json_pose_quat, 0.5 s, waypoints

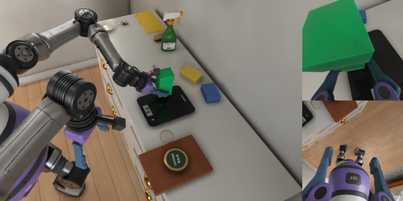R 438 80 276, 0 0 -100, 0 -100 0, 100. L 487 512 69, 60 49 -64, 63 -77 0, 45. Camera 683 -135 820, -23 59 -78, 93 37 1
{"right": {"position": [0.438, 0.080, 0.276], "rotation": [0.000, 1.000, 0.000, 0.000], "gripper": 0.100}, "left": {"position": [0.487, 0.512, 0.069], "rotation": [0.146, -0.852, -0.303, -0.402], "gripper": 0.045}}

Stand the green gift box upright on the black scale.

{"left": {"position": [0.525, 0.484, 0.045], "rotation": [0.131, -0.861, -0.272, -0.410], "gripper": 0.043}}
